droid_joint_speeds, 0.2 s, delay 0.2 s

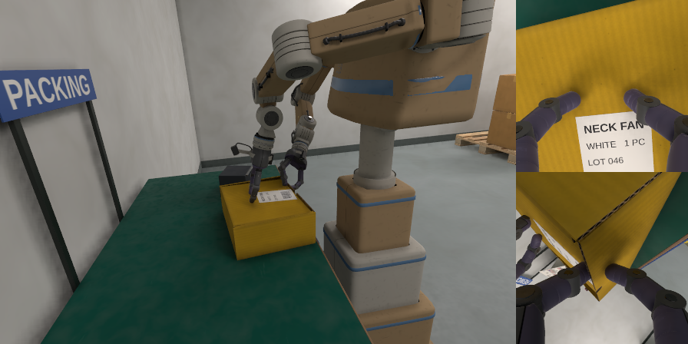R joints 18 47 -87 113 13 -16 -114, 265 -66 88, 45 74 -50, -72 -3 -69, 9, tips 0 -16 145, 0 10 145. L joints 85 -11 -115 77 -65 -16 -96, 398 18 111, 28 0 -96, -7 -100 -2, 39, tips 0 28 146, 0 -28 147. Torso joints 615. Base. Camera 466 801 475, -11 -93 -35, -99 14 -8

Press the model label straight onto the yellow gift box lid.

[0.00, 0.00, 0.00, 0.00, 0.00, 0.00, 0.00, 1.00, 0.000, 0.000, 0.000, 0.000, 0.000, 0.000, 0.03, 0.01, 0.02, 0.03, -0.03, 0.01, 0.02, 0.72, 0.000, -0.031, 0.003, 0.000, 0.030, 0.000, 0.000, 0.000, 0.000, 0.00]
